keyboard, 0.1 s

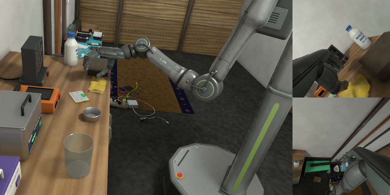R 52 -360 1466, 0 100 0, -87 0 50, 114, tips 18 -13 147, 25 124 148, 5 125 149, -15 125 145, -33 123 122. L -155 503 1045, -47 86 -19, 88 46 -10, 43, tips 18 -25 148, 25 -87 149, 5 -86 149, -15 -87 145, -33 -90 130. Camera 1365, 8 50 86, 99 -17 0

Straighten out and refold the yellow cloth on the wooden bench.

L> d1 s1 e3 l2 z18 thumb 0 3 0 index 0 -3 0 middle 0 -4 0 ring 0 -3 0 little 0 -3 0
